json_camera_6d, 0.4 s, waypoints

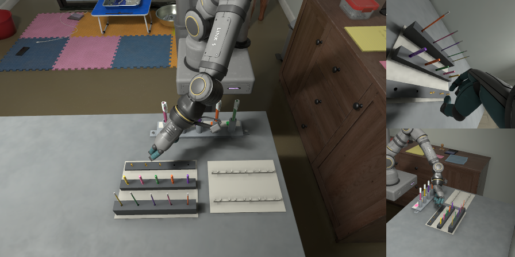R -89 64 637, -32 45 83, -63 55 -54, 6, tips 14 26 90, 15 53 92, 6 36 62. Base. Camera 602, -2 -62 -79
{"arm": {"position": [-0.089, 0.064, 0.637], "rotation": [0.706, 0.700, -0.105, -0.630, 0.553, -0.545], "gripper": 0.006, "thumb": [0.014, 0.026, 0.090], "index": [0.015, 0.053, 0.092], "middle": [0.006, 0.036, 0.062]}, "base": [0.000, 0.000, 0.000]}

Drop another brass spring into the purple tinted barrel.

{"arm": {"position": [-0.100, 0.103, 0.673], "rotation": [0.706, 0.700, -0.109, -0.631, 0.552, -0.545], "gripper": 0.006, "thumb": [0.014, 0.026, 0.090], "index": [0.015, 0.054, 0.092], "middle": [0.006, 0.036, 0.062]}, "base": [0.000, 0.000, 0.000]}
